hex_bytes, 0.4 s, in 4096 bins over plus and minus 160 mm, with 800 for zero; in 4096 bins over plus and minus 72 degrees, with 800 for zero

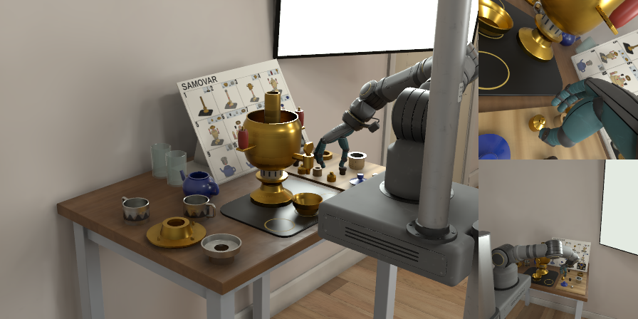R 250 672 1780, 0 100 0, -100 0 1, 37, tips 13 15 104, 20 64 105, 5 64 105. Base. Camera 730, 0 35 94, 100 1 0

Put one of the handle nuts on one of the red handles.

8037F980F80080080089A800800800800800800800800800800800800
